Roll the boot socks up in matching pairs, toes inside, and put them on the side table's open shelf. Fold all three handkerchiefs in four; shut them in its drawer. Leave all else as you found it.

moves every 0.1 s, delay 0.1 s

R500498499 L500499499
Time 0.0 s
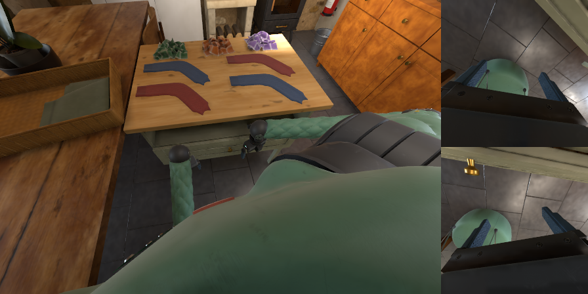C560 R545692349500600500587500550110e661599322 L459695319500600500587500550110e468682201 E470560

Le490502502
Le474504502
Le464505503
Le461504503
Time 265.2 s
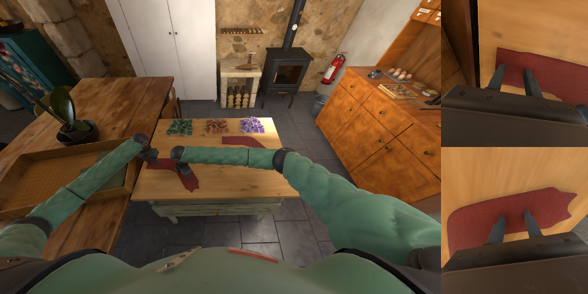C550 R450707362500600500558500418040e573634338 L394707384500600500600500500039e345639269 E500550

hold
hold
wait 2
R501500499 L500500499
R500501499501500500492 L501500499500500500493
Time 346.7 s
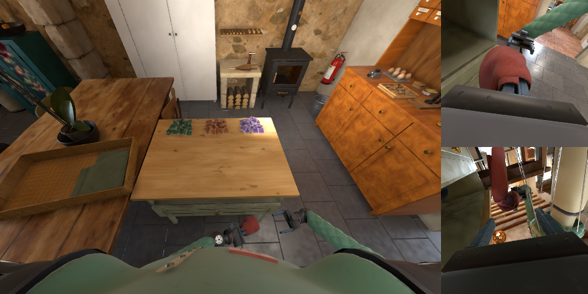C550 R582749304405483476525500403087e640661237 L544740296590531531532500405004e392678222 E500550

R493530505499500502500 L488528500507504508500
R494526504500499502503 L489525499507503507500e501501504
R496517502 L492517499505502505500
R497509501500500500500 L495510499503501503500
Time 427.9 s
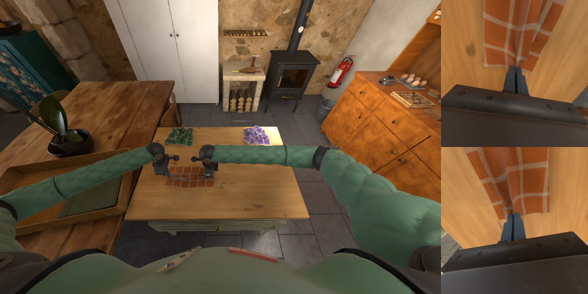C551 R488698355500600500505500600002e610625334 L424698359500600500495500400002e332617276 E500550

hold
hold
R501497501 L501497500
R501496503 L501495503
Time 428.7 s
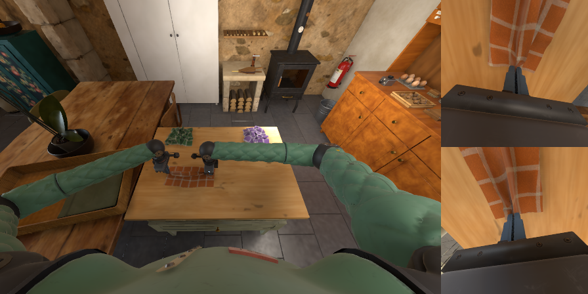C551 R488695359500600500505500600002e610624335 L424695363501600500495500400002e332617278 E500550

R501486517 L501485516
R502487518 L501486517
R502487519 L501487518
R501489518 L501489518
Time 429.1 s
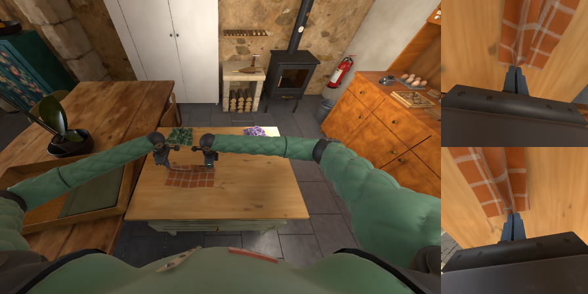C551 R488689368500600500505500600002e609618338 L424689371500600500496500400002e335617283 E500550

R501491520 L501490519
R501493520 L501493519
R501496520500500501500 L502496520
R501498519 L502498520
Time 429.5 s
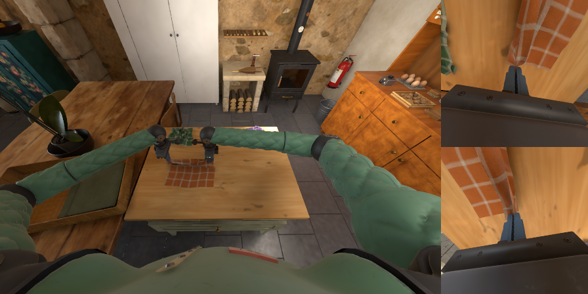C551 R488687377500600500505500600002e608616340 L425687380500600500496500400002e338618289 E500550

R501500517 L501500517
R501502512 L501501513
R501504505 L501502505
R501504498 L500503498
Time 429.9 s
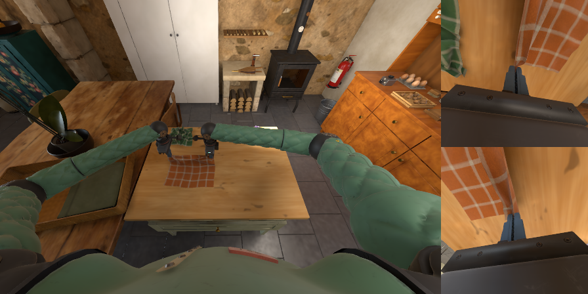C551 R488688383500600499505501600002e606616340 L425688385500600500496500400002e341619291 E500550

R501503490 L500503490501500500500
R501503484 L500503484
R500504481e499504498 L500504481
R500505479e499504498 L500506479
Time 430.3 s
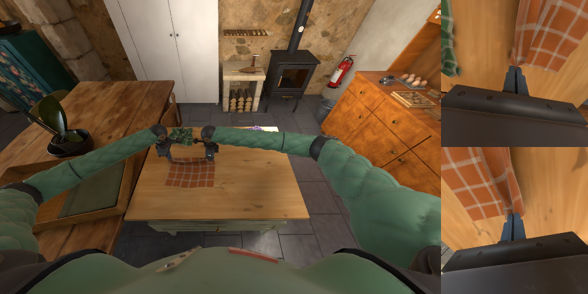C551 R488691377499600500505500600002e607618339 L424690380500600500496500400002e338619288 E500550

R500507480 L500507480
R501510480 L500509481
R501511481 L500511482
R501512481 L500512482
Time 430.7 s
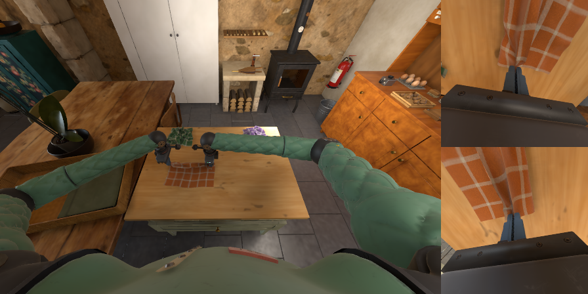C551 R488694370500600500505500600002e608620338 L424694373500600500496500400002e337619284 E500550

R501512482500501500500 L501512482
R500512482 L500512482
R500513481 L500513482
R500514482 L500513483
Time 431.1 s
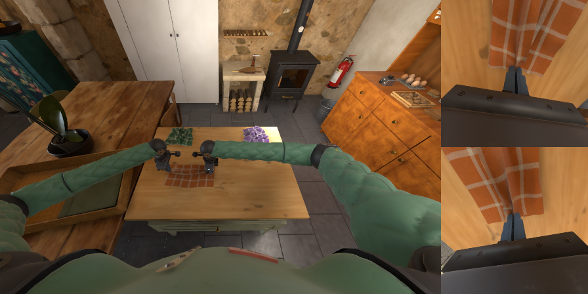C551 R487701362500600500505500600002e609625334 L424701365500600500496500400002e334620279 E500550

R501512485 L500512485
R501510487 L500510487
R501507490 L501507490
R501504494 L501504493
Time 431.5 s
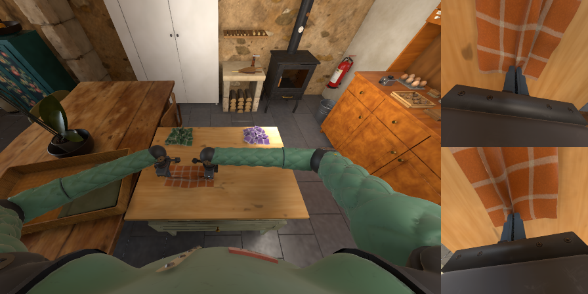C551 R487706357499600500505500600002e609628332 L424705360500600501496501400002e333621276 E500550

R501501497 L501504496
hold
L500501499
hold
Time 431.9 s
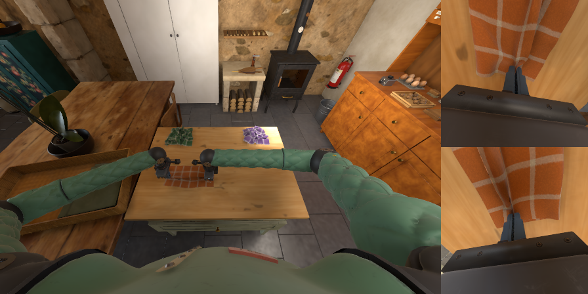C551 R487706356500600500505500600002e609629332 L424706359500600500496500400002e333621276 E500550

hold
L501499499500501501500
R501499499500500500510 L501499499500501501510
R501499498500500500506 L501500498500500500506
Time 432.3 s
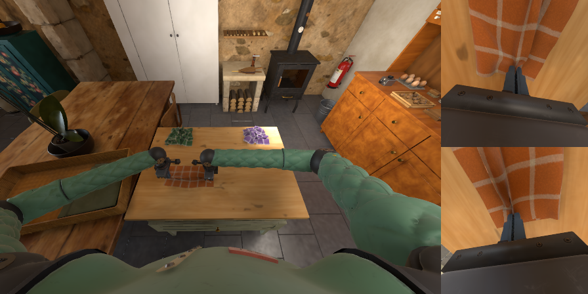C551 R487706356499600500505500600006e609629332 L424706359500600500495500400007e333621276 E500550

R501499497500500500505 L500500496500500500505
R501498495 L500498496
R501498495500500500512 L501498495500500500511
R501498495 L501499495
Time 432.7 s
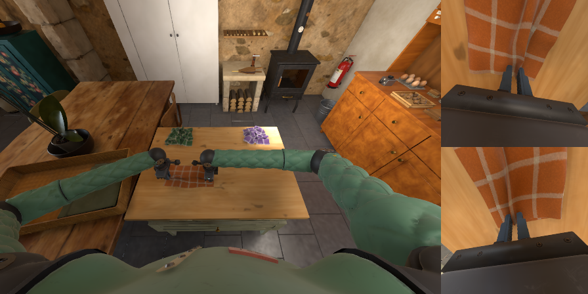C551 R487706355500600500505500600018e609629331 L424706357500600500495500400018e333621275 E500550

R500499496500500500506 L501499496500500500506
R500499496 L500499496
R500499495500500500506 L500499496500500501506
R501499495 L500500496
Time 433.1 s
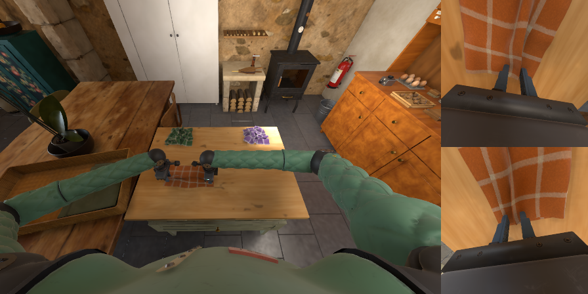C551 R487706353500600499505501600030e609629331 L423706356500600500495500400030e333620274 E500550

R501499495500500500506 L501499496500500500506
R501499496 L501499496
R501499496 L501499496
L501499497
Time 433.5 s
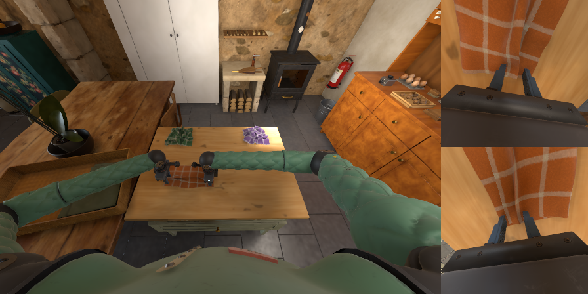C551 R487706352500600499505501600036e609629331 L423707355500600500495500400036e332620273 E500550

hold
hold
R500497499 L501496499
R501493499501500500505 L500492499500500500505
R503487499 L499487499
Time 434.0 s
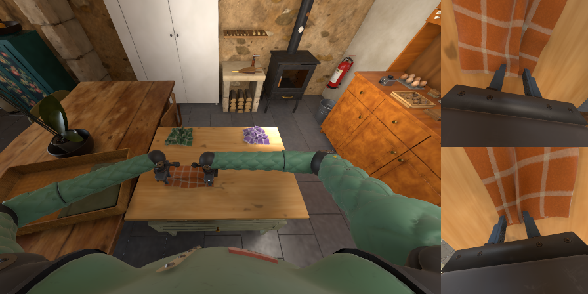C551 R487706351500600499505501600036e610630331 L423706355500600500495500400036e332620273 E500550

R506483500500500500510 L498483500500500500505
R509479501 L497479501
R511477501500500500503 L495477501500500500503
R510478501 L495478501
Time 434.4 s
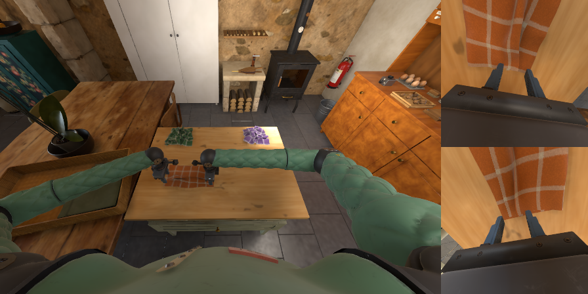C551 R490699352500600500505500600049e614626332 L422699355500600500495500400049e329616273 E500550

R510481501 L495481501
R507486500 L497486501
R505492500 L498491500
R503496500
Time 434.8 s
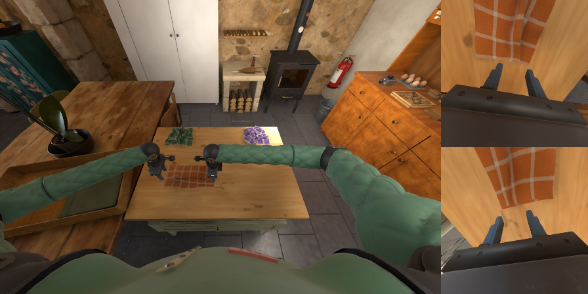C551 R493692352500600500505500600049e617623332 L420692356500600500495500400049e328613273 E500550

hold
L501498499
hold
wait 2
R500499502 L501499502
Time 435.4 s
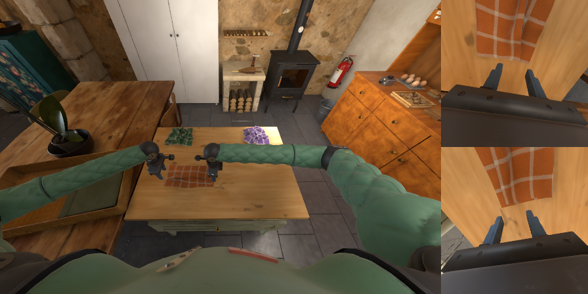C551 R493692353500600500505500600049e617623332 L420692356500600500495500400049e328613273 E500550

R499500505 L502500506
R498501512 L503501512
R497502518 L504502517
R496503523500499500500 L505503522
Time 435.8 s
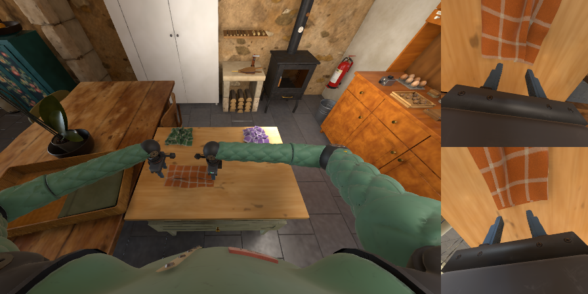C551 R492693358500600500505500600049e615623333 L420693361500600500495500400049e330615276 E500550

R495504526500499500497 L506503526500499500497
R495505526e486496509 L506504527
R496507524 L505506525
R496509522 L505509522
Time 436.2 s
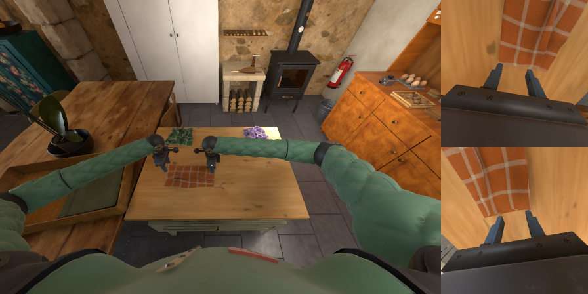C551 R490695368500600499504501600046e611622335 L422695371500600499496499400049e334618281 E500550

R497511520 L504511519
R499514514 L503514514
R500515508 L502514509
R501512504 L502512505
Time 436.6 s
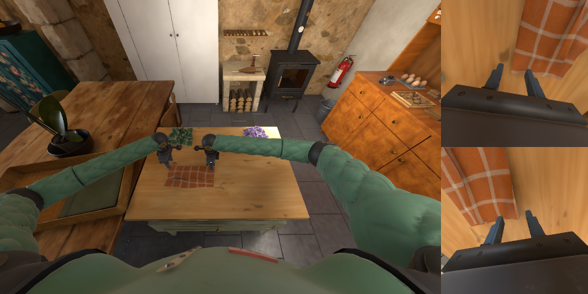C551 R489701375500600499505501600046e607622336 L424701379500600499496499400046e340622286 E500550

R501506502 L500507502
R501502500
R500500499 L501499499
hold
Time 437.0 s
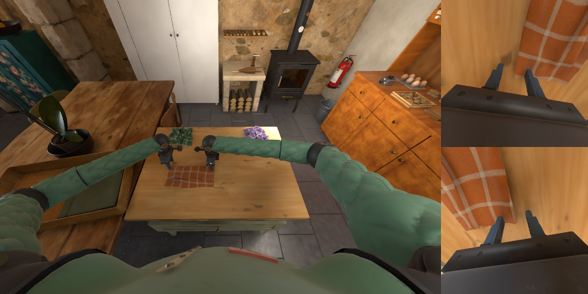C551 R489704377500600500505500600046e606624336 L424704380500600500496500400046e341624287 E500550

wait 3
R501499500 L501499499
R501500499 L501500499
R501501499 L501501499
R501502499 L501502499
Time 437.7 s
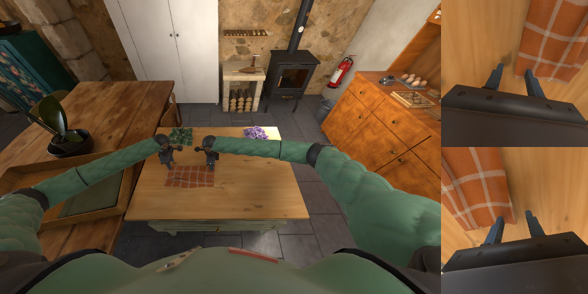C551 R489705377500600500505500600046e606624336 L424705380500600500496500400046e342624287 E500550

R501503500 L501503499
R501503499 L501503499
R502503499 L501502499
R502503500 L501502499
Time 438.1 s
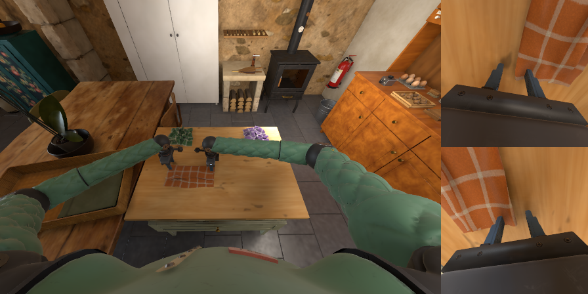C551 R489707377500600500505500600046e605625335 L424707380500600500496500400046e342625287 E500550

R501503500 L501502499
R501502499 L501502499
R501498499 L501498499
hold
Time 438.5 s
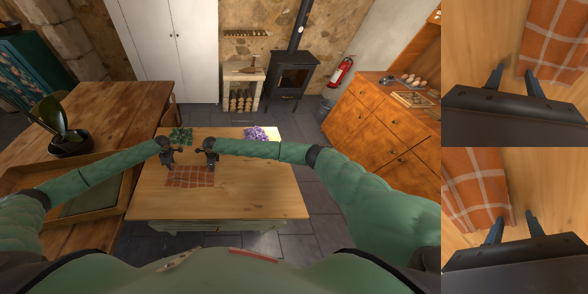C551 R489707377500600499504501600046e605625336 L424708380500600500496500400046e342626287 E500550

hold
hold
hold
R501499499
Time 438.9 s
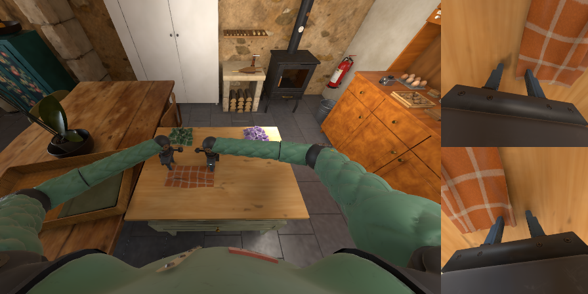C551 R489707377500600500505500600046e605625335 L424707380500600500496500400046e342625287 E500550

hold
L500499500
R501499498500499500494 L500500499501500500494
R501499497 L501499497
R500499496501500500487 L501499495500500501487
R500499496 L501500495
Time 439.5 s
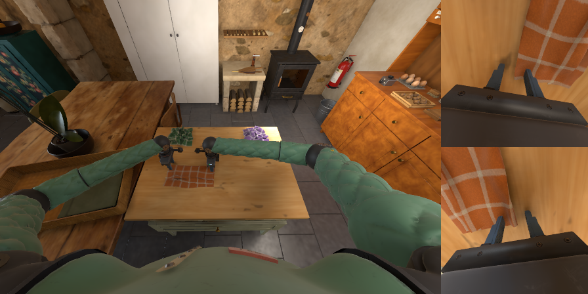C551 R489707376500600499504501600040e605625335 L424707380500600500496500400040e342625286 E500550

R501499495500500500494 L501500496500500500494
R501500495 L500499496
R501499495500500500493 L500499495500500500493
R500499495 L501500495
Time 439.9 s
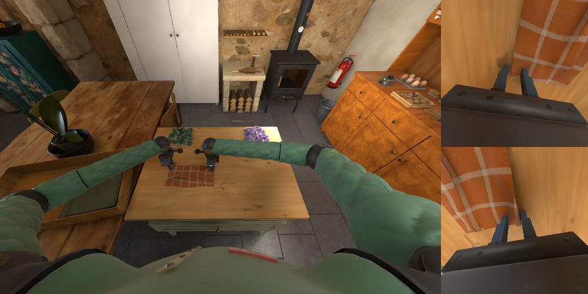C551 R489707375500600500504500600027e606625335 L424707378500600500496500400026e341625286 E500550

R500500495500500501490 L501499495501500500490
R501499495500500501490 L501499495501500500490
R501500495500500500497 L500500496500500500497
R501500495 L500500495
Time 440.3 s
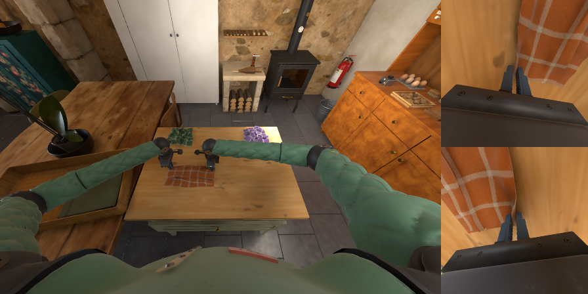C551 R489707373500600500504500600004e606626334 L424707376500600500496500400003e341625285 E500550

R501500495500500500495 L500500495500500500495
R501500496 L500500495
R500500496 L500500496
hold
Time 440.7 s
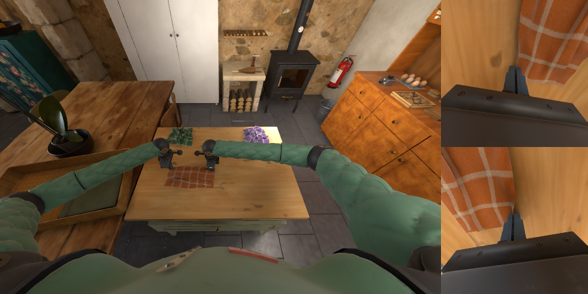C551 R489707372500600500504500600002e607626334 L424707375500600500496500400002e340625284 E500550

hold
hold
R501497498 L500496498
R501492498 L500492497
R500484497 L500484496
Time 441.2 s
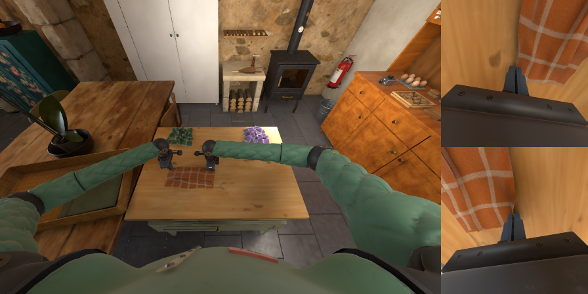C551 R489707371500600500504500600002e607626334 L423707374500600500496500400002e339624283 E500550

R500477495500501500500 L501477495500501500500
R499472491500502500500 L500472495500502500500
R498471488500503500500 L499470495500503500500
R497470486500504500500 L498469495500504501500
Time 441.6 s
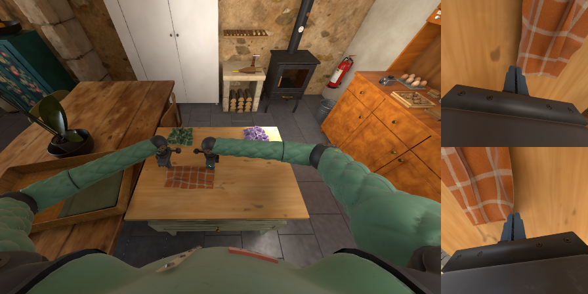C551 R488697369500600500506500600002e609623335 L423697373500600500494500400002e336620283 E500550

R497472484500506500500 L499471496499506500500
R497472482500507500500 L498472496499507500500
R496472480500507500500 L497472497500507500500
R495474479500508500500e495497504 L498473497500508500500
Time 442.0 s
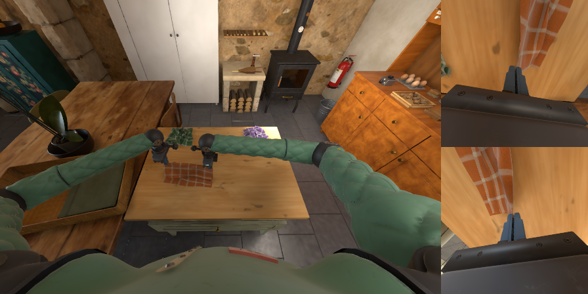C551 R486685362500600500515500599002e610622335 L422685371500600500485500401002e333614283 E500550

R494476479500509500500 L498475498500509500500
R492479479500510500500 L499478500500510500500
R490482479499511500500 L500482502500511500500
R487486479499512500500 L501486504500512500500
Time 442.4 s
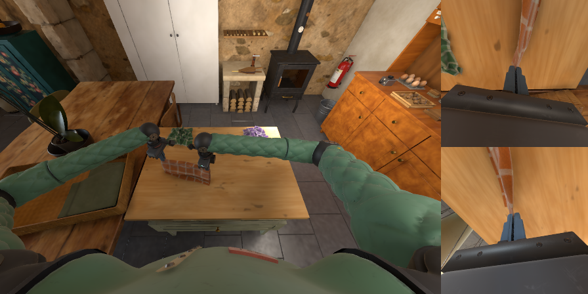C551 R483676353500600501529500596002e608623336 L421675372500600500471500404002e331610284 E500550

R484490478500514500500 L501489506500514500500
R482493479500516500500 L502492508500516500500
R481494479500517500500 L502494509500517500500
R481496478500517500500 L502495509500517501500
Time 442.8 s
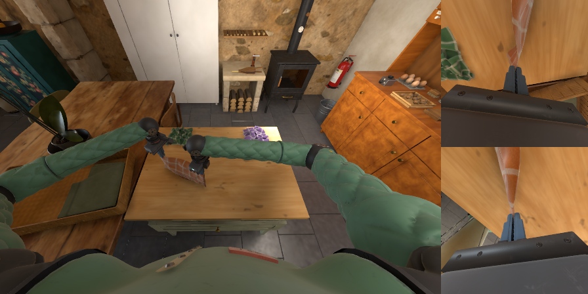C551 R477672346500600500546500589002e602627336 L421672374500600500454500411002e331608286 E500550

R480496478500516500500 L503495509500517500500
R481496479500516500500 L503496508500516500500
R480495479500517500500e476505503 L502495509500516500500
R480496480500517500500e477496509 L503495508500517500500
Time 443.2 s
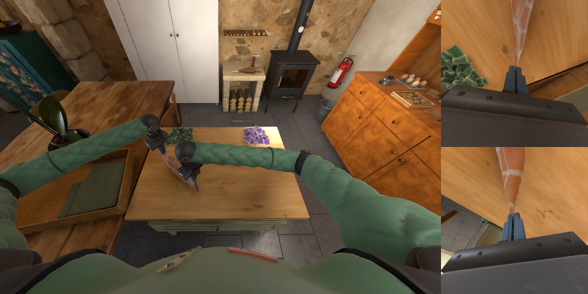C551 R467671336500600500569500572002e590635334 L422671379500600500431500428002e333607290 E500550

R478496481500517500500e475499506 L504496508500517500500
R478497483500517501500e475500505 L505497506501517500500
R477497485500517501500e474496508 L507497504501517500500
R475498487500517500500e471500504 L508497503500517500500
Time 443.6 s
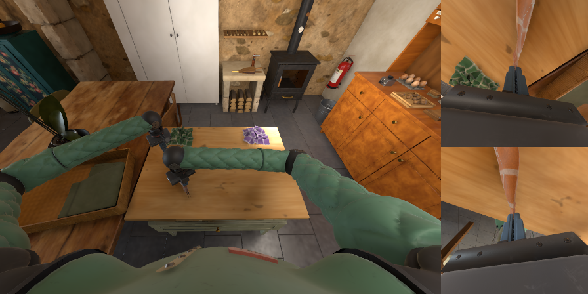C551 R458670329500600500584500555002e582634336 L423670382500600500417500445002e334606293 E500550

R475498489500516500500e471498504 L509497503500516500500
R474499490500516500500e471494507 L509498502500517500500
R474498490500517501500e471499503 L509499501500517500500
R473499490500517501500e470502500 L509499501500517500500
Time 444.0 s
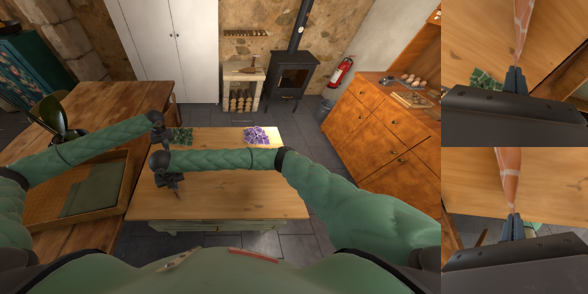C551 R445670324500600500596500529002e567633338 L427670384500600500404500471002e337606297 E500550

R474498490500516500500e471493505 L510498502500516500500
R476498491500515500500e473493504 L509497502500515500500
R480498493500513501500 L508498501500513500500
R487499495500509501500 L506499499501509500500
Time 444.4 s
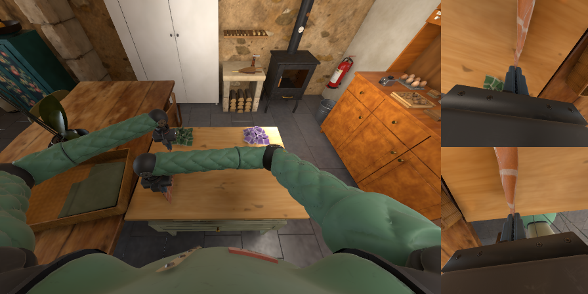C551 R434670321500600500600500506002e557632339 L431670385500600499400500494002e339606300 E500550

R493498496501505500500 L504498499501505500500
R498499497501502500500 L502498499500502500500
R500499498500501500500
hold
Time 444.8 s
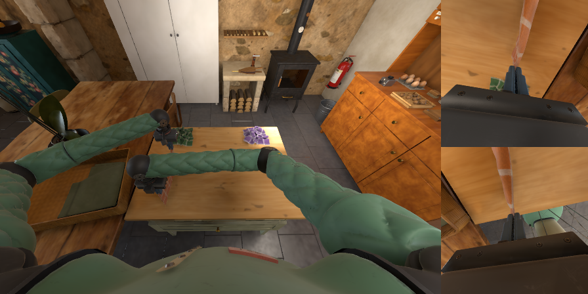C551 R431670320500600500600500499002e554633338 L432670385500600500400500501002e339606300 E500550

hold
hold
hold
L501498499
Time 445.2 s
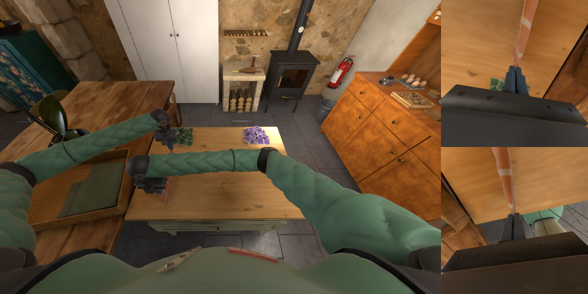C551 R431670320500600500600500499002e554634338 L432670385500600500400500501002e339606300 E500550

hold
hold
hold
hold
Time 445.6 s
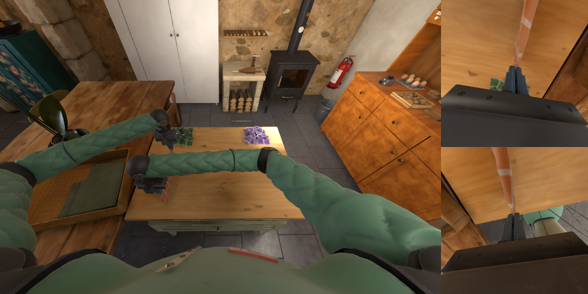C551 R431670320500600500600500499002e554634338 L432670385500600500400500501002e339606300 E500550

hold
hold
R502501499500500501500 L502500499500501502500
R503503499500500502500 L503503499500501503500
R506507499500500505500 L506507500500500505500
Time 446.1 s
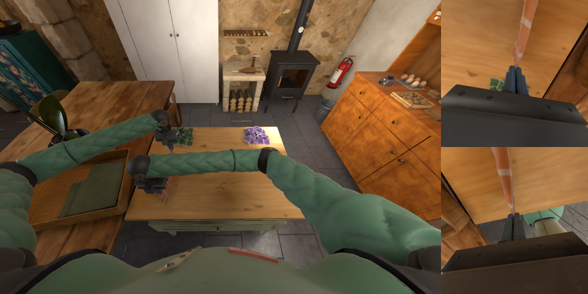C551 R432670320499600500600501499002e555634338 L432670385499600500400499501002e339606301 E500550

R509511499500500507500 L509511500500500506500
R513514499500500508500 L513513500501500508500
R515515499500500509500 L515515499501500510500
R516515498500500510500 L517515499500500510500
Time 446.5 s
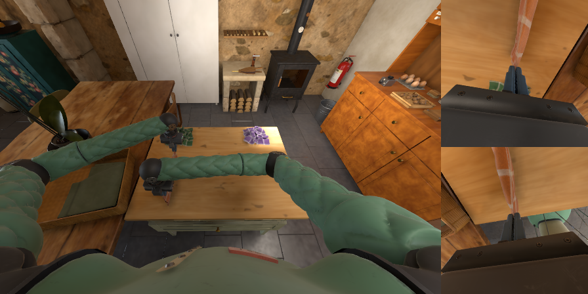C551 R436677319487599500599513499002e567639333 L437677385487599500401487501002e346610307 E500550

R517515499500500510500e535509490 L518514499500500509500
R518514499500500509500 L518514499500500509500
R518514499500500508500 L518514498500500509500
R519514499500500508500 L519513498501500508500
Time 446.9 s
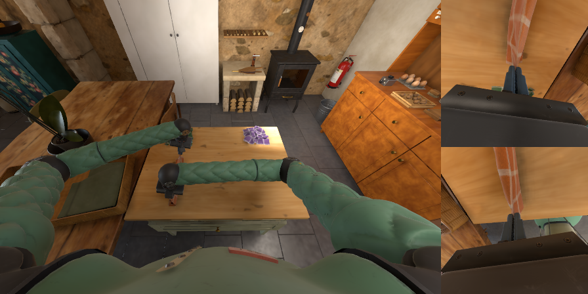C551 R442683319476597500597524499002e578642330 L443683385475597500403475501002e353614312 E500550

R519513499500501508500 L519513499501500508500
R520513499500500508500 L519513499500500508500
R520513499501500508500 L520513499500500507500
R520514499500500507500e532502486 L520513499500500507500
